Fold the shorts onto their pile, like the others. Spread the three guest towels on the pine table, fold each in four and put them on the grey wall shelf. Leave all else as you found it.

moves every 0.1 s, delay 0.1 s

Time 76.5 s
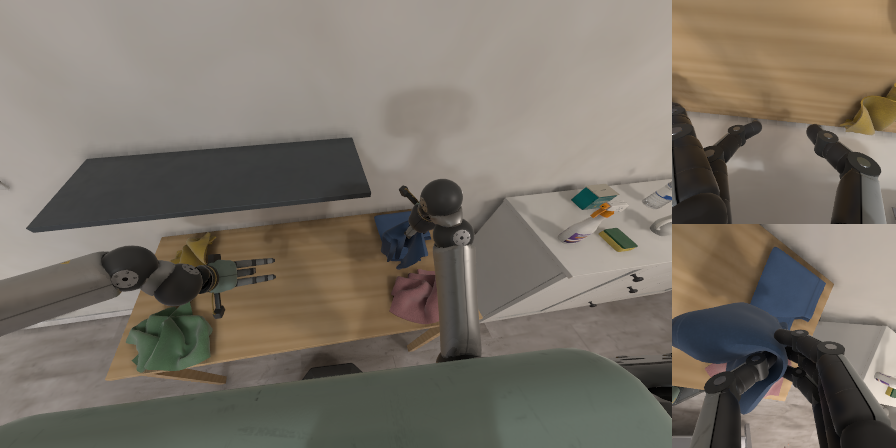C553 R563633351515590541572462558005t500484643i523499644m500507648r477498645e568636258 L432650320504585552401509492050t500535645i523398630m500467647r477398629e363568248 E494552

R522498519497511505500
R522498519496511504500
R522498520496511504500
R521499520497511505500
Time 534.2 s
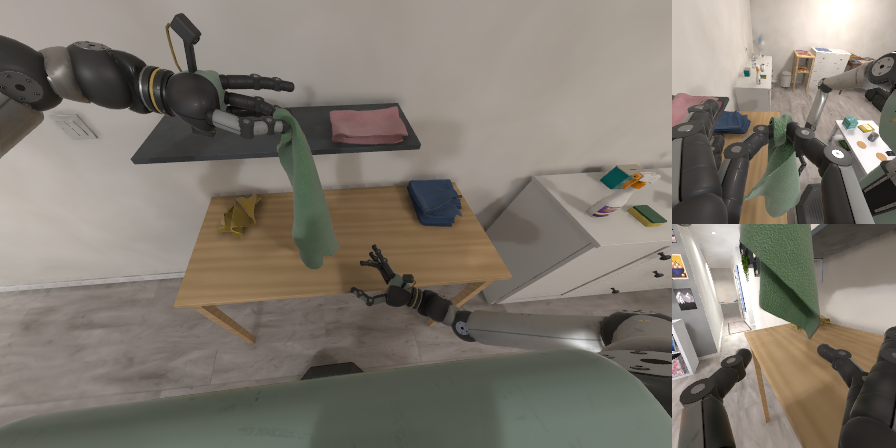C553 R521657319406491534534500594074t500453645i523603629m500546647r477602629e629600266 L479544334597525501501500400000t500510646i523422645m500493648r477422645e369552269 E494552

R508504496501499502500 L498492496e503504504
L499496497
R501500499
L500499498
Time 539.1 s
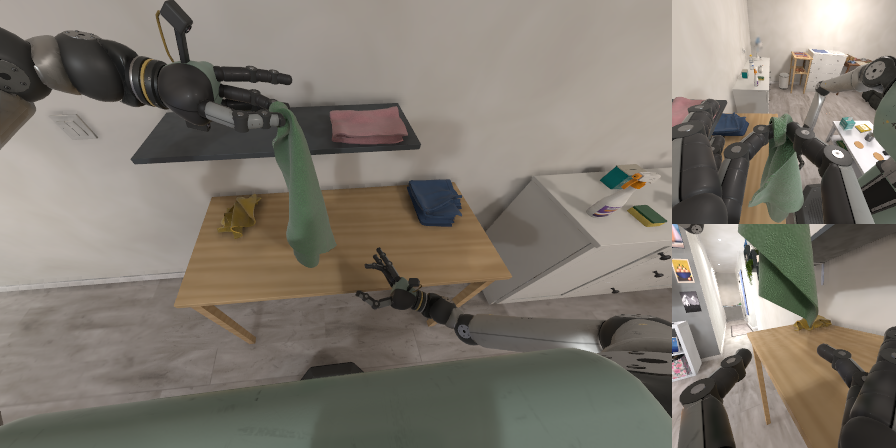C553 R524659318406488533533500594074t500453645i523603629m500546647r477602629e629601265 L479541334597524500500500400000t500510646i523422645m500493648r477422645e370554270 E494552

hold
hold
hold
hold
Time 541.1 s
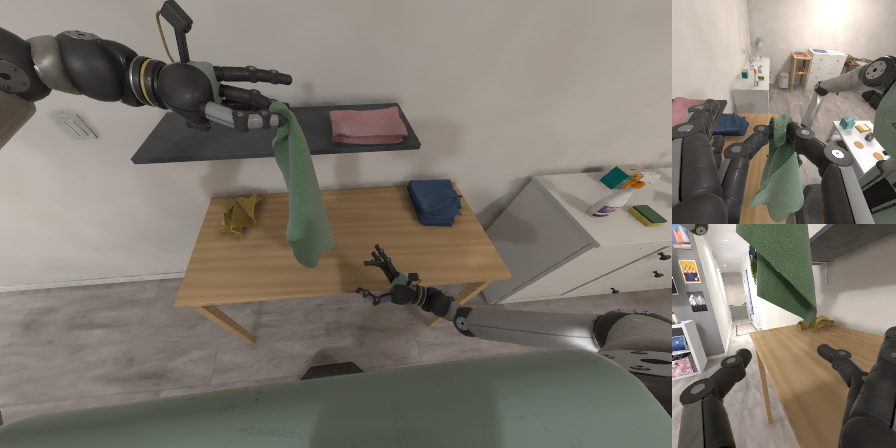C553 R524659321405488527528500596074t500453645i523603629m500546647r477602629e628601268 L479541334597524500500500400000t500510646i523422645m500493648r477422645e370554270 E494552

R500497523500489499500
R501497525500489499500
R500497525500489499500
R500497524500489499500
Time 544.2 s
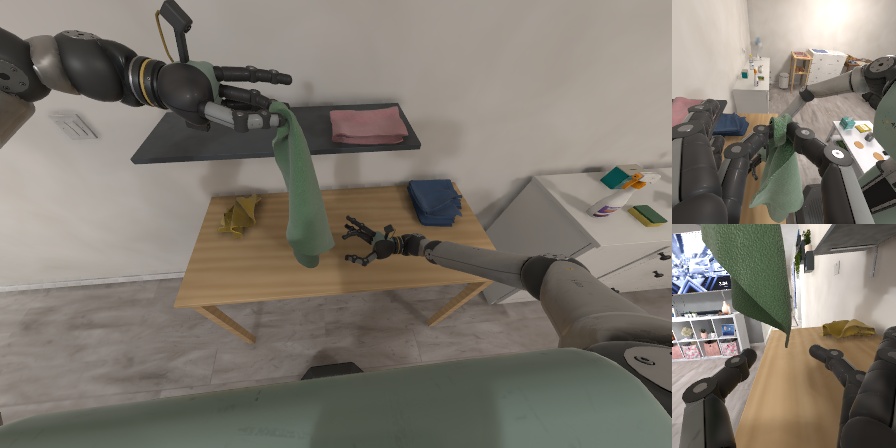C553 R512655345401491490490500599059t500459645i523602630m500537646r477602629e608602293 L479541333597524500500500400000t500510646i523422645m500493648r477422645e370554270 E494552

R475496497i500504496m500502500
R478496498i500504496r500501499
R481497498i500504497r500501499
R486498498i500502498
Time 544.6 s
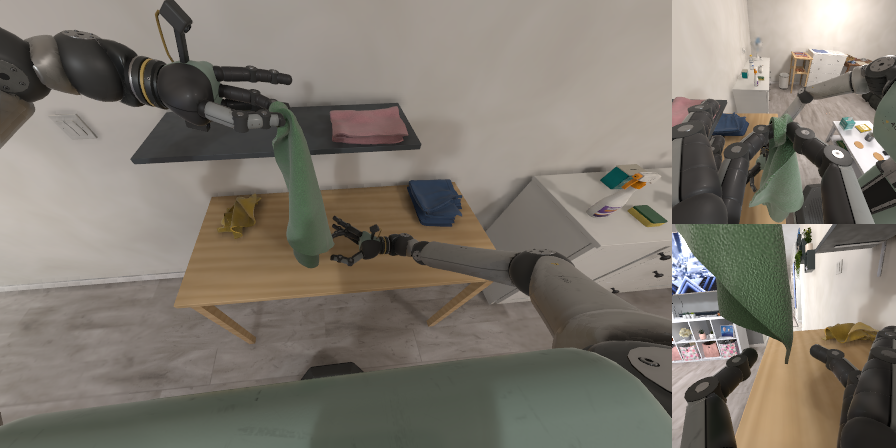C553 R500654344401491490490500599059t500460645i523600631m500538646r477602630e604602296 L479541333597524500500500400000t500510646i523422645m500493648r477422645e370554270 E494552

R490498498t500500499i500503497
Ri500501499
hold
hold
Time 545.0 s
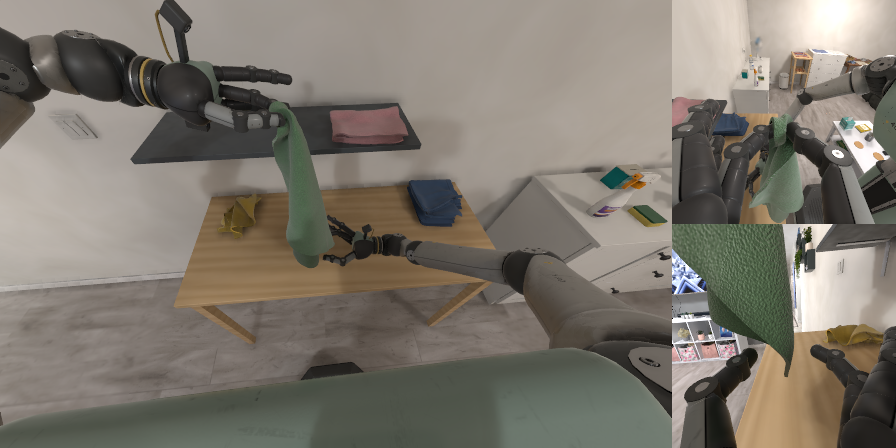C553 R495653344401491490490500599060t500460645i523602629m500538646r477603629e602603297 L479541333597524500500500400000t500510646i523422645m500493648r477422645e370554270 E494552

R500499499
Rt500503500m500497500
Rt500505500m500495500
hold
Rt500505500m500495500
Rt500505500m500495500
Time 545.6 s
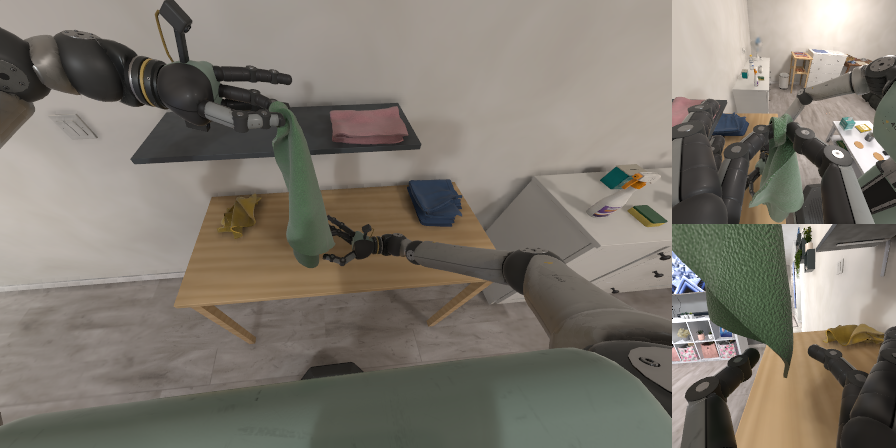C553 R495653344401491490490500599053t500463645i523603629m500534646r477603629e602603297 L479541333597524500500500400000t500510646i523422645m500493648r477422645e370554270 E494552

Rm500495500
Rt500505500m500495500
Rt500504500m500495500
Rt500505500m500495500
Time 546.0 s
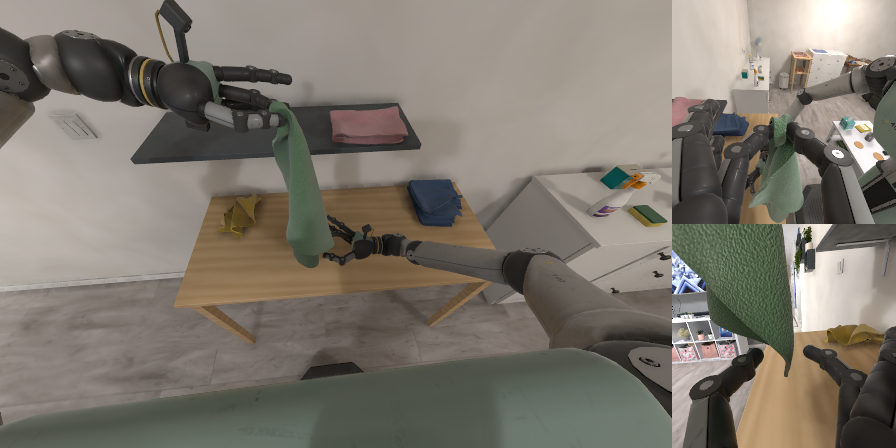C553 R495653344401491490490500599043t500468645i523603629m500529647r477603629e602603297 L479541333597524500500500400000t500510646i523422645m500493648r477422645e370554270 E494552

Rt500505500m500495500
Rt500505500m500495500
Rt500505500m500495500
Rt500504500m500495500
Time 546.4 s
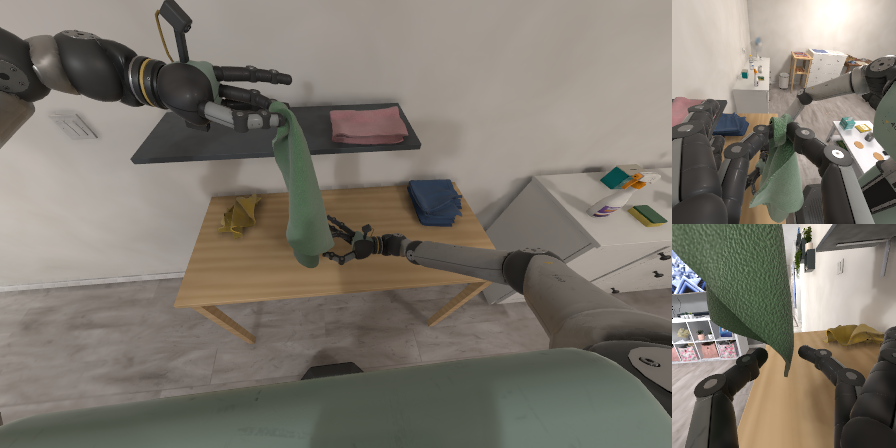C553 R495653344401491490490500599032t500473645i523603629m500523647r477603629e602603297 L479541333597524500500500400000t500510646i523422645m500493648r477422645e370554270 E494552

Rt500504500m500495500
Rt500504500m500495500
Rt500504500m500495500
Rt500504500m500495500
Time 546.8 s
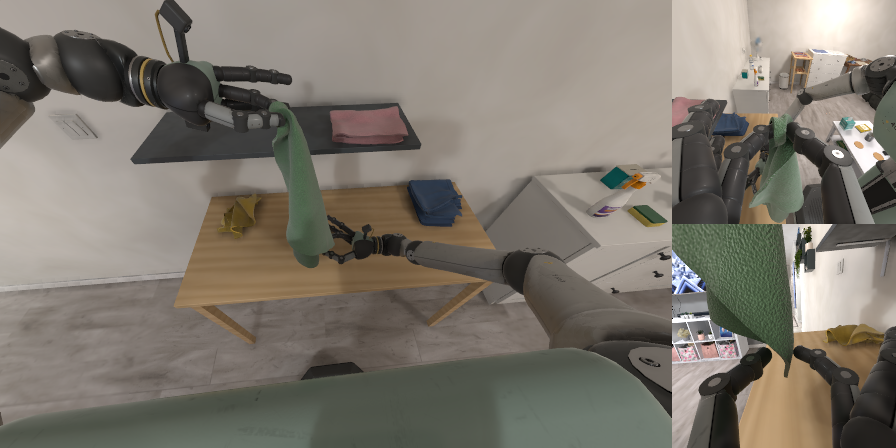C553 R495653344401491490490500599022t500478645i523603629m500518647r477603629e602603297 L479541333597524500500500400000t500510646i523422645m500493648r477422645e370554270 E494552

Rt500504500m500495500
Rt500504500m500495500
Rt500504500m500495500
Rt500504500m500495500
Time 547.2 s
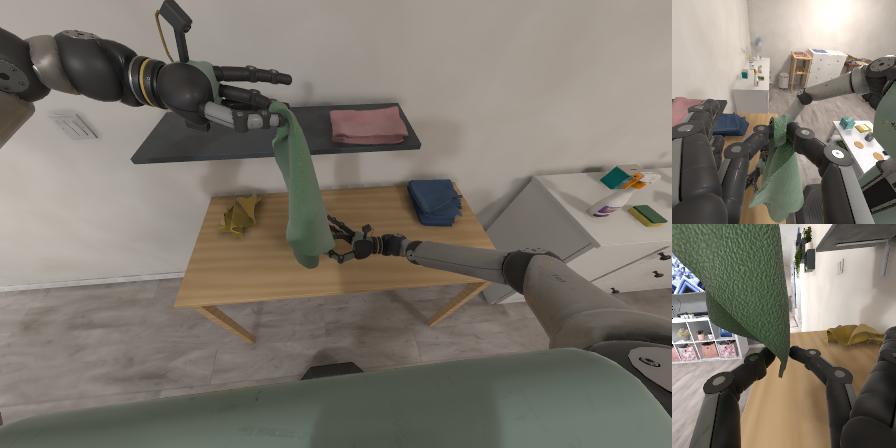C553 R495653344401491490490500599012t500482645i523603629m500512647r477603629e602603297 L479541333597524500500500400000t500510646i523422645m500493648r477422645e370554270 E494552

Rt500504500m500495500
Rt500504500m500495500
Rt500504500m500495500
Rt500504500m500494500
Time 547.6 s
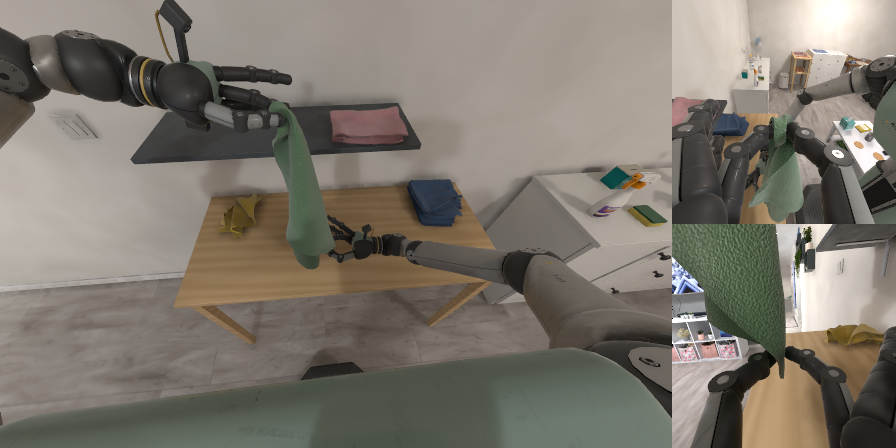C553 R495653344401491490490500599003t500486645i523603629m500507647r477603629e602603297 L479541333597524500500500400000t500510646i523422645m500493648r477422645e370554270 E494552

Rt500505500m500494499
Rt500506500
Rt500506497m500490495r500499501
Rt500516492i500495504m500475486r500495504
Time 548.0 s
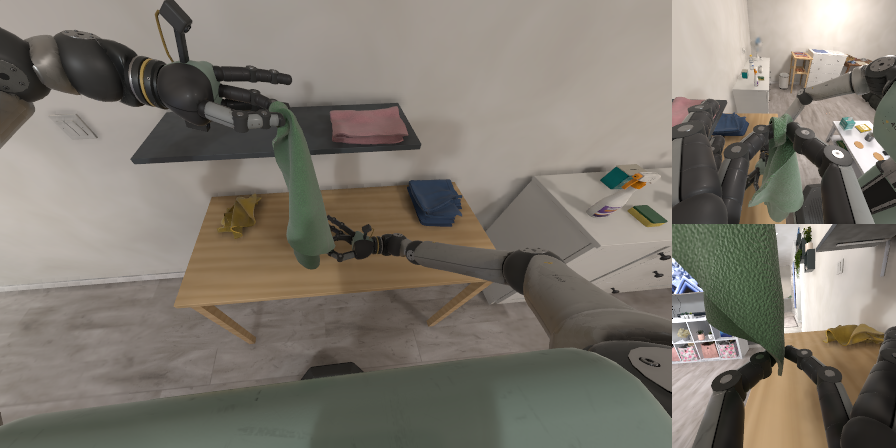C553 R495653344401491490490500599001t500487646i523603629m500506648r477603629e602603297 L479541333597524500500500400000t500510646i523422645m500493648r477422645e370554270 E494552

Rt500525486i500494505m500462474r500494505
Rt500527485i500494505m500460471r500494505
Ri500494505r500494505
Ri500494505r500494505
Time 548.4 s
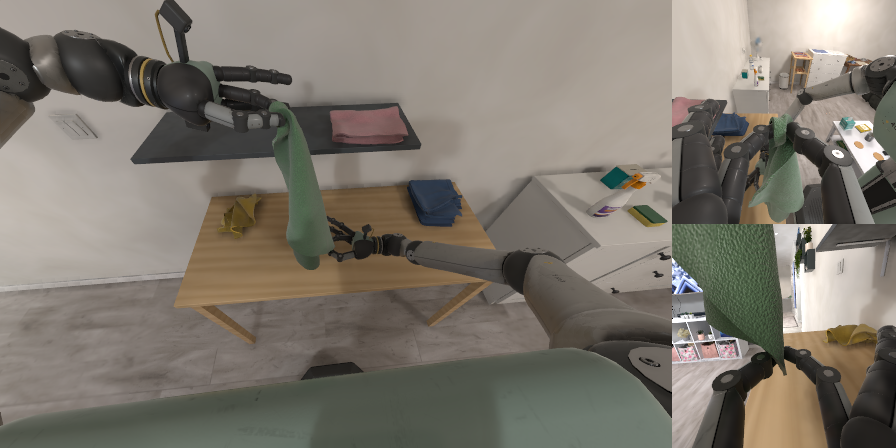C553 R495653344401491490490500599000t500488645i523598633m500503647r477597633e602603297 L479541333597524500500500400000t500510646i523422645m500493648r477422645e370554270 E494552

Ri500493505r500493505
Ri500493504r500493504
Ri500495503r500495503
Ri500494503r500494503
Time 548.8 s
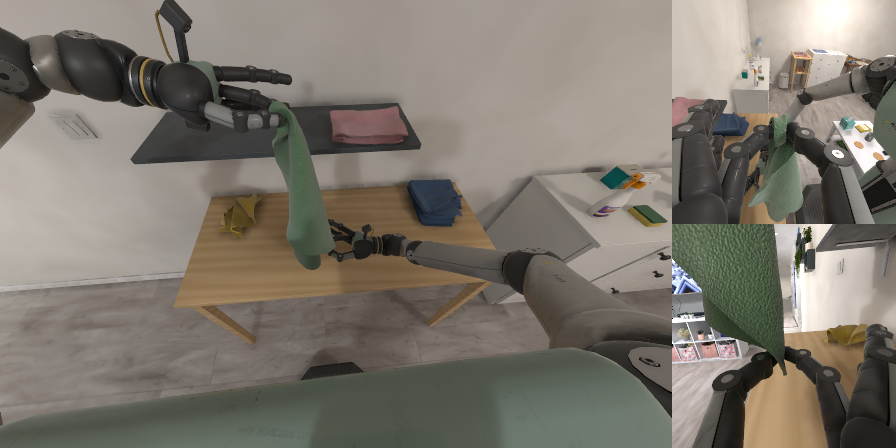C553 R495653344401491490490500599000t500488645i523590639m500503647r477590639e602603297 L479541333597524500500500400000t500510646i523422645m500493648r477422645e370554270 E494552

Ri500493504r500493504
hold
Ri500494503r500495503
hold
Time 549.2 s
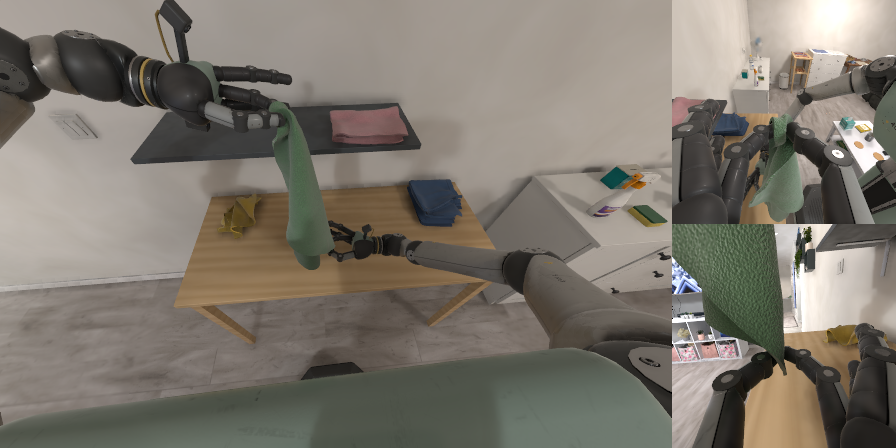C553 R495653344401491490490500599000t500488645i523582643m500503647r477582644e602603297 L479541333597524500500500400000t500510646i523422645m500493648r477422645e370554270 E494552

R503498498500500499500 L498499498
R507497496500500498500i500498501r500499500 L495500498500499501500
R513496494501500497500 L491502497500499502500
R518494493501500495500 L487504496500500502500
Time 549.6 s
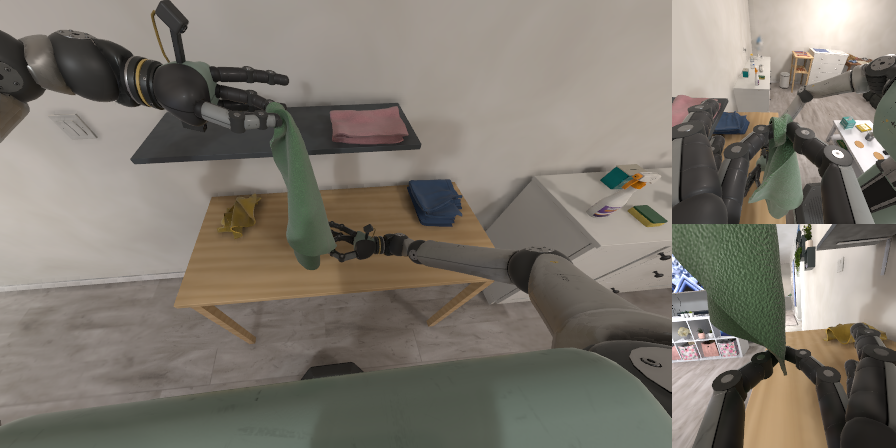C553 R497653343401493490490500599000t500488645i523579645m500503647r477579645e604602297 L477542333597525500500500400000t500510646i523422645m500493648r477422645e369554269 E494552

R523492491501500494500r500498500 L483506495500500503500
R526491490501500493500 L481508495500499504500
R527490489500499492500 L480509494500499504500
R527489489500499492500 L480511493500499505500
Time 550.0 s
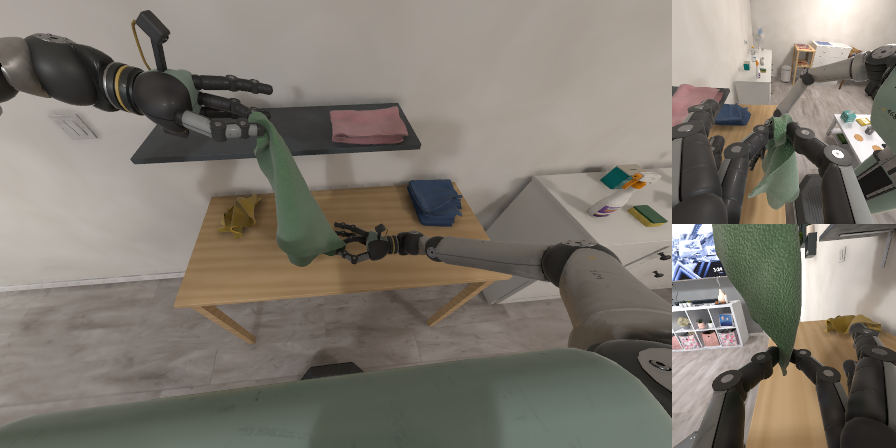C553 R507650339401503490490500600000t500488645i523578645m500503647r477577645e614593295 L469545332595530501502500400000t500510646i523422645m500493648r477422645e367552264 E494552

R526489490501500492500e522471495 L481513493500499505500
R525489490501500492500 L482514493500499505500
R524489491501499492500 L483514493500499505500
R523489491501499491500 L484515492500499505500
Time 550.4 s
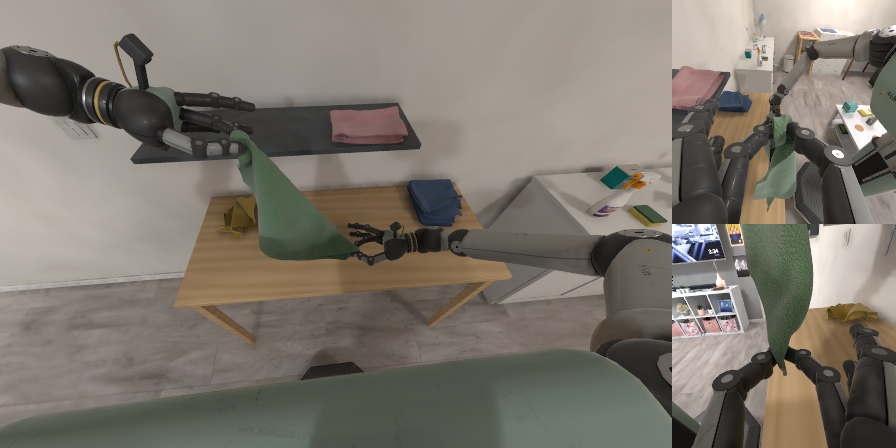C553 R518646335402516490490500600000t500488645i523578645m500503647r477577645e625580292 L460551329593537503504500400000t500510646i523422645m500493648r477422645e364551258 E494552

R523488492501500491500 L484517491500500506500
R523488491501500491500 L484520489500500506500
R522487492500499491500 L485522488500499506500
R521487492500499491500 L486523488500499506500
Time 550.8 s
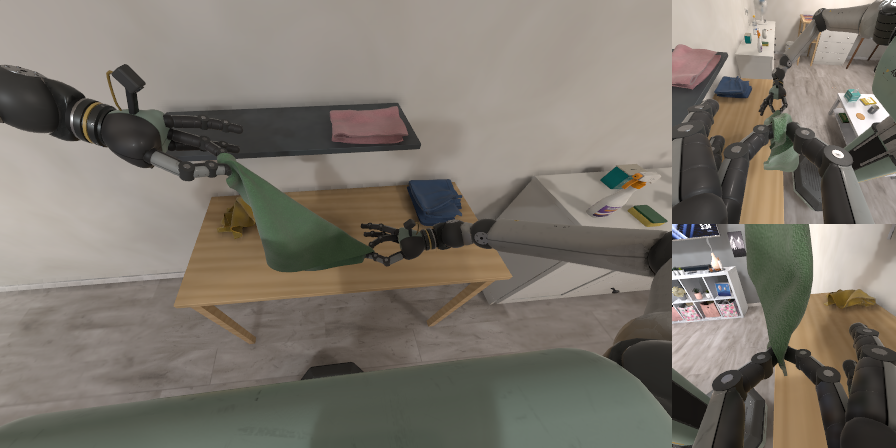C553 R529641332405529491490500600000t500488645i523578645m500503647r477577645e633570286 L453560325590544504505500400000t500510646i523422645m500493648r477422645e362551252 E494552

R521487492501499491500 L486524488500499506500
R520487493501499491500 L487525487500499506500
R517487493501500492500 L489525487499500506500
R514487492501500491500 L490526488499500506500
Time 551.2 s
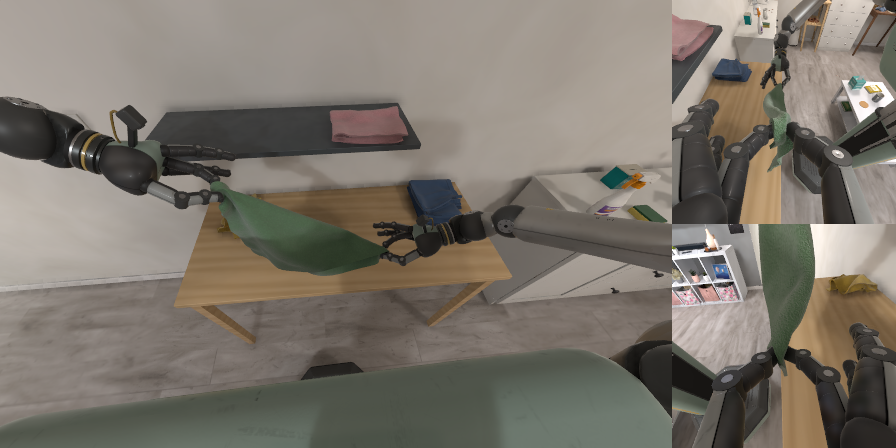C553 R538636330410542491490500599000t500489645i523578645m500503647r477577645e639562279 L447571320585552505506500400000t500510646i523422645m500493648r477422645e360551245 E494552

R512487492500499491500 L491525488500499506500
R510486492500499492500 L492525489500499506500
R509487491501500493500 L493525489500499505500
R509487491501500493500 L494525489500499505500
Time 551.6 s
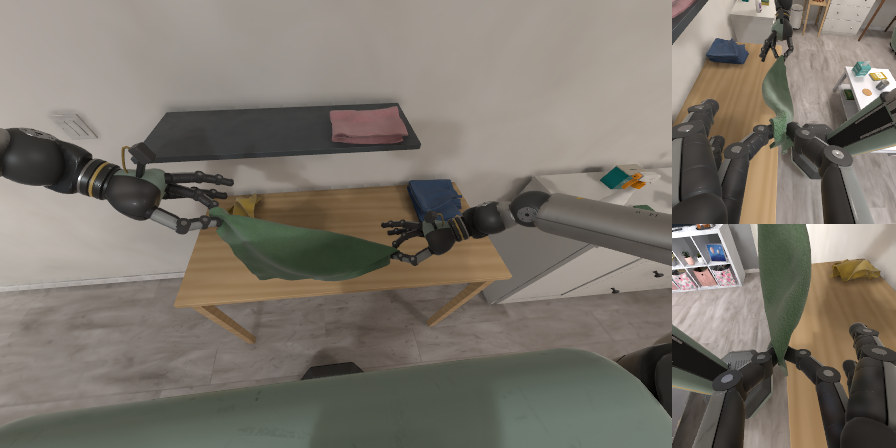C553 R543631326416553491490500599000t500489645i523578645m500503647r477577645e642557273 L443583316580559506507500400000t500510646i523422645m500493648r477422645e359552240 E494552

R508486491501500493500 L494525489500500505500
R507486492500500493500 L494525490500500505500
R507487492500499493500 L495526490499499505500
R506486491500499493500 L495527490499499505500
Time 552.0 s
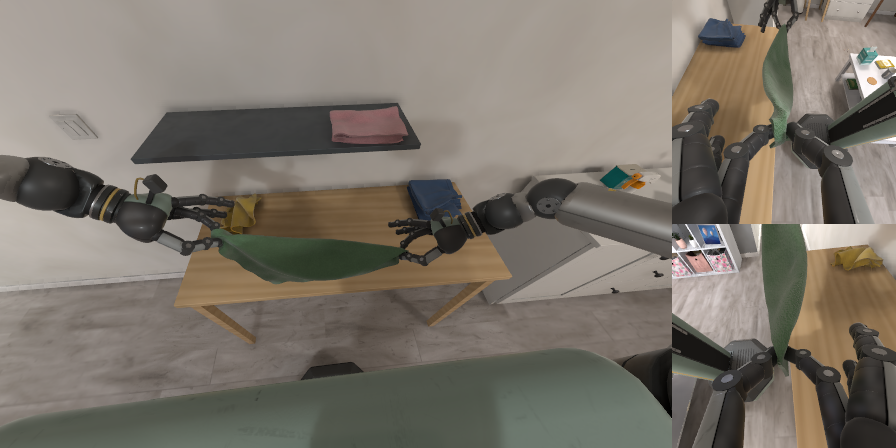C553 R547625323422562492490500600000t500489645i523578645m500503647r477577645e644554268 L441595312576565506508500400000t500510646i523422645m500493648r477422645e358553236 E494552

R505486491501500494500 L495527490500499505500
R505486491501500494500 L497526489500499506500
R504486491500500493500 L498525490500499505500
R502487492500499494500 L498523492500500504500
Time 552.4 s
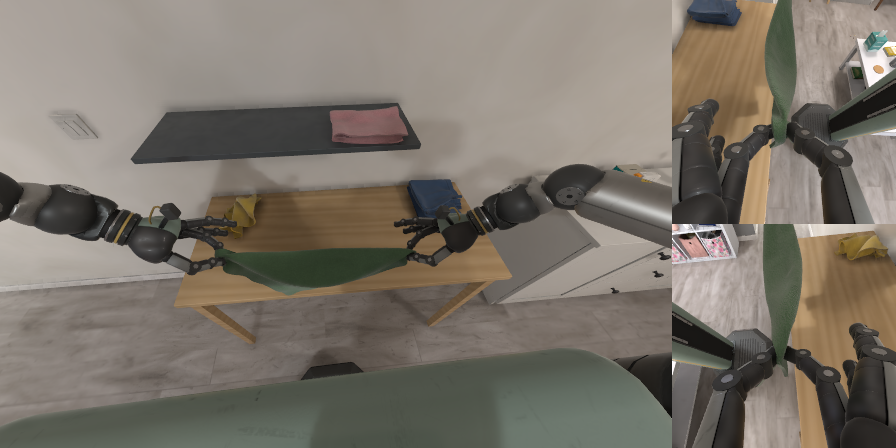C553 R549620320428569493490500599000t500489645i523578645m500503647r477577645e646553264 L439606308571570506510499400000t500510646i523422645m500493648r477422645e358554233 E494552

R501490494500499495500 L499519493500500504500
R501493496500500497500 L500514495
R500496496500500498500 L500508496500499502500
hold
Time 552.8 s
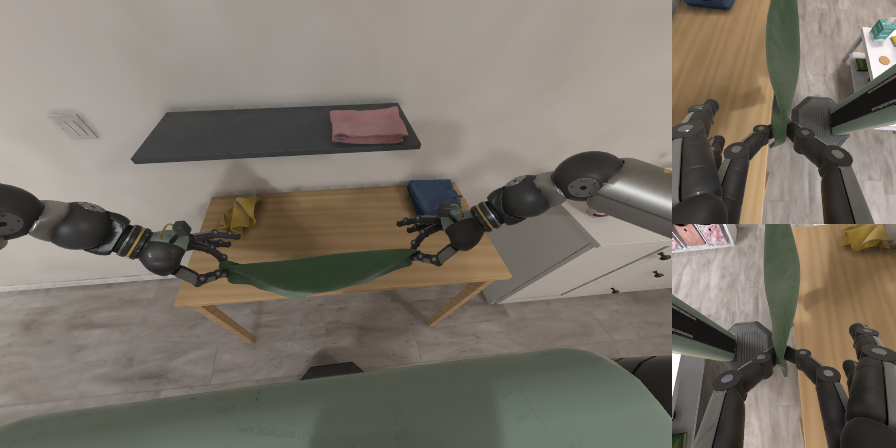C553 R550616317433574493490500599000t500489645i523578645m500503647r477577645e646551263 L439616306567574507510500401000t500510646i523422645m500493648r477422645e358555232 E494552

hold
R500499499
hold
hold
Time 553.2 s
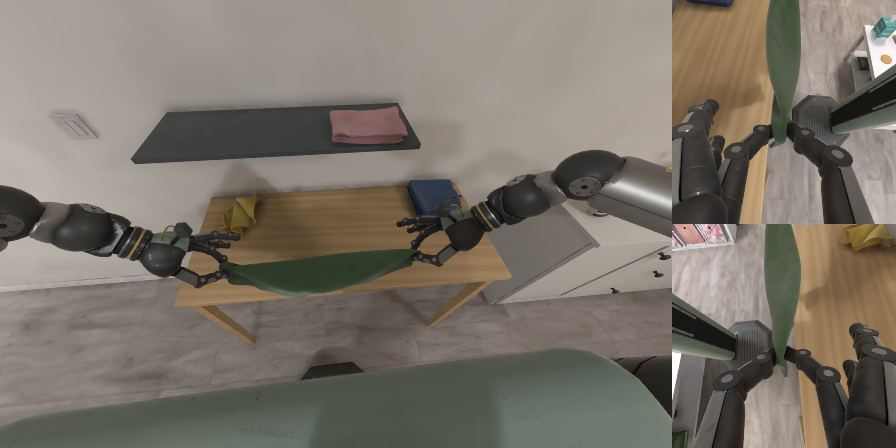C553 R550616317434574493490500599000t500489645i523578645m500503647r477577645e646551263 L439616305566575507511500401000t500510646i523422645m500493648r477422645e358555232 E494552

hold
hold
hold
hold
hold
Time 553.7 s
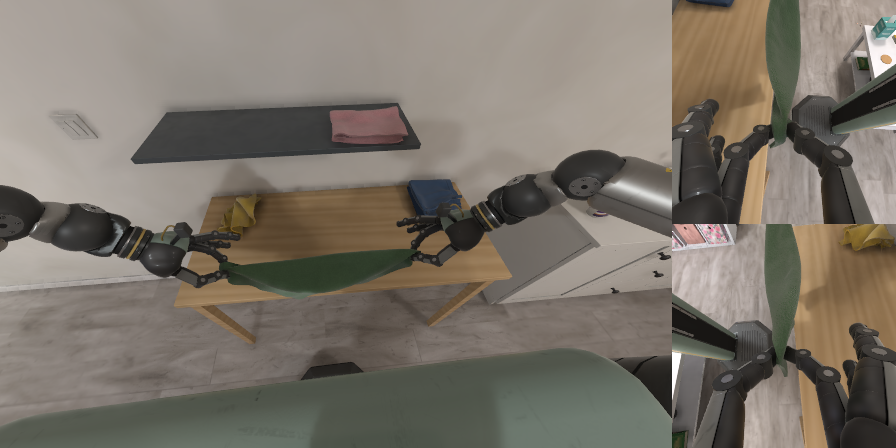C553 R550616317434574493490500599000t500489645i523578645m500503647r477577645e646551263 L439616305566575507511500401000t500510646i523422645m500493648r477422645e358555232 E494552

hold
R500504497 L500504497
R500510495 L500510495
R501516494500500499500 L500516494
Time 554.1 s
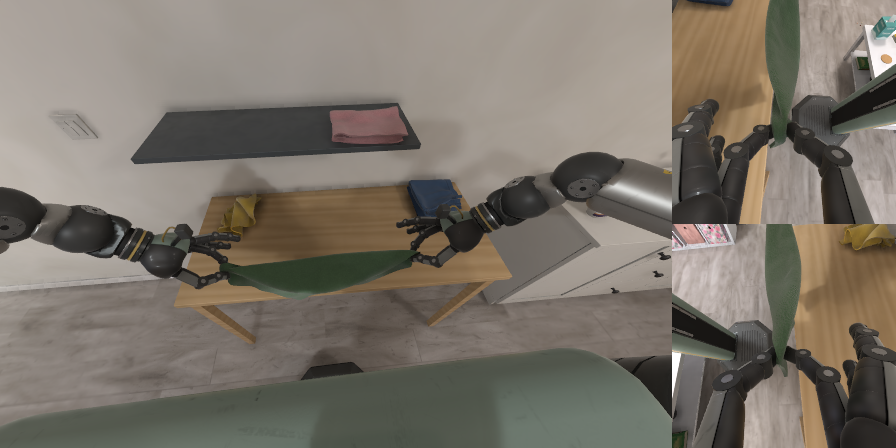C553 R550617317434574493490500599000t500489645i523578645m500503647r477577645e646551263 L439617305566575507511500401000t500510646i523422645m500493648r477422645e358555232 E494552

R501521494 L501522494500500501500
R500526495500500498500 L501526495500500502500e500504505
R501529497501500498500 L500528497e500504507
R501529500501501498500 L500528500501500502500e501506508
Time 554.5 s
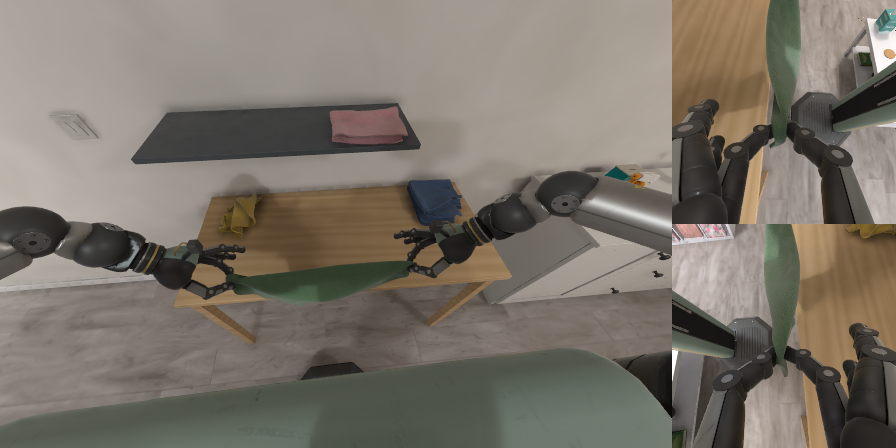C553 R550628315435576493489500599000t500489645i523578645m500503647r477577645e645553264 L439628303565576507510500401000t500510646i523422645m500493648r477422645e358556232 E494552

R500528503501501498500 L500528503e502509510
R499526508501500498500 L499526508500499502500e503511515
R499526514501501498500 L498526515500499503500e504512519
R498525519501501498500e491504524 L498525519501499502500e505512522
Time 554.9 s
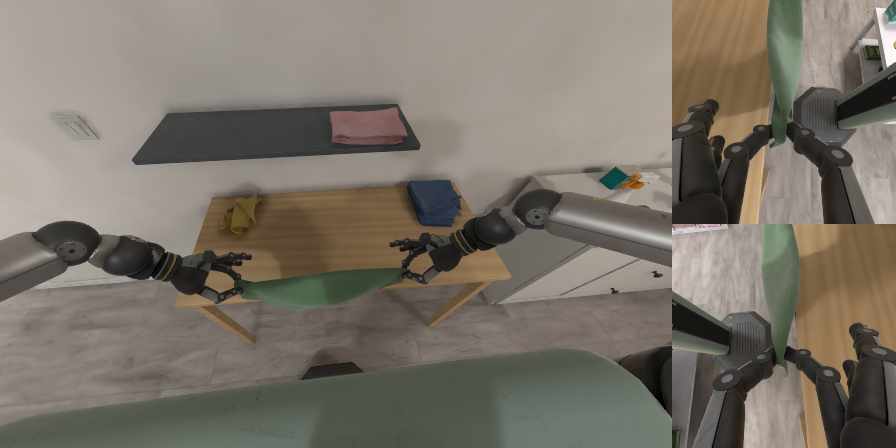C553 R550639317437577494490500599000t500489645i523578645m500503647r477577645e644555270 L438640305563577507511500401000t500510646i523422645m500493648r477422645e359560237 E494552

R498523520501501498500e489502526 L498523521502499502500
R499521521502501498500e489503524 L498522520
R499522520502501498500e489507521 L499521520501499502500
R499520521502501498500 L499520521501499502500
